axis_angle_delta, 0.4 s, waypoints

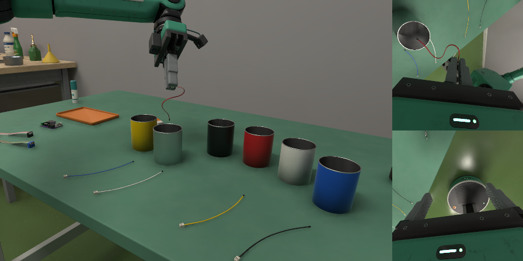R 576 46 222, 0 0 -100, 0 -100 0, 110. L 361 623 200, 1 -66 -75, 25 -73 64, 5. Camera 330 17 302, 13 93 -33, 99 -13 3

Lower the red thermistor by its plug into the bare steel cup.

right position: 0.0 0.0 0.0; rotation: 0.70 -0.71 -0.09 0.1
left position: 0.5 0.9 -4.9; rotation: -1.00 0.00 0.00 2.8; gripper: 0.0
